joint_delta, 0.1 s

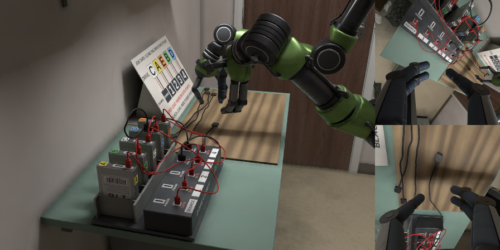R joints 3 16 89 15 -73 161, 603 -220 145, -11 3 -99, -95 -29 10, 51, tips 0 -34 146, 12 33 147, -12 33 147. L joints 22 -1 133 59 -98 130, 469 221 323, 26 -27 -93, 52 -77 37, 31, tips 0 25 145, 12 -23 147, -12 -23 146. Torso joints 785. Base. Camera 304 1122 690, 25 -87 -43, -96 -27 -2

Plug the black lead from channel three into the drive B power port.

R543469480463587488500t500500500i500501499m500500500 L500500500499500500500t500500500i500500500m500500500 B500500500
